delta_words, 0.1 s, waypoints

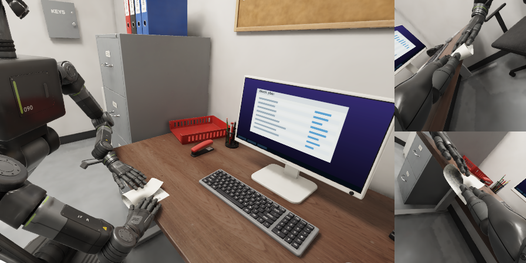R -184 609 541, 5 91 41, 11 -41 91, 30, tips 56 104 75, 27 144 96, 4 154 101, -18 145 97, -40 123 85. L -284 591 716, 34 91 -24, -74 42 53, 29, tips 55 -104 74, 27 -143 97, 5 -153 102, -18 -145 98, -40 -123 85. Camera 1285, 1 39 92, 100 -2 0

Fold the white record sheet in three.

R left 1 down 6 near 2 tipnear 2 close 16t499500500i499498503m501490509r500500500l500500500 L left 1 up 1 away 3 cw 1t500500500i500500500m500500500r500501500l500500500
